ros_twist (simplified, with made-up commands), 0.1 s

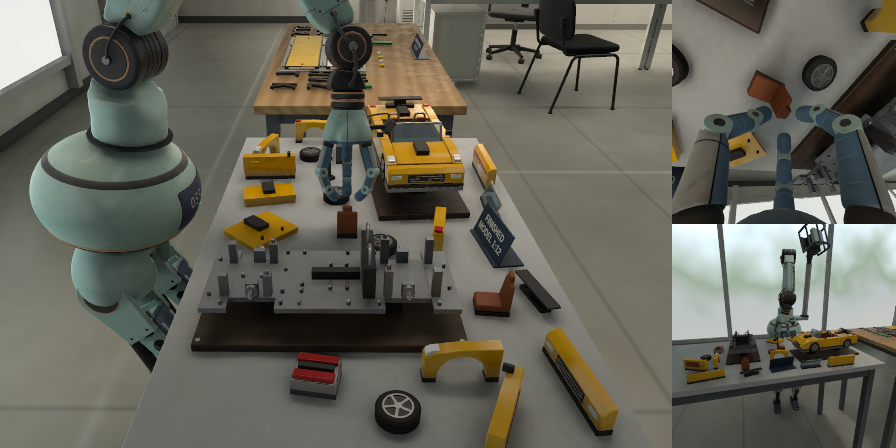R 394 -156 92, 0 -26 -97, 1 -97 26, 33, tips 0 -24 146, 21 12 146, -21 12 147. Base. Camera 396 -1085 550, -2 87 -49, 100 2 0

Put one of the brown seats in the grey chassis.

twist: {linear: {x: 0.005, y: 0.000, z: -0.035}, angular: {x: 0.00, y: 0.00, z: 0.00}}
gripper: {position: 0.033}
thumb: {thumb_x: 0.000, thumb_y: 0.000, thumb_z: 0.000}
index: {index_x: 0.000, index_y: 0.000, index_z: 0.000}
middle: {middle_x: 0.000, middle_y: 0.000, middle_z: 0.000}
cmd_vel: {linear: {x: 0.000, y: 0.000}, angular: {z: 0.00}}
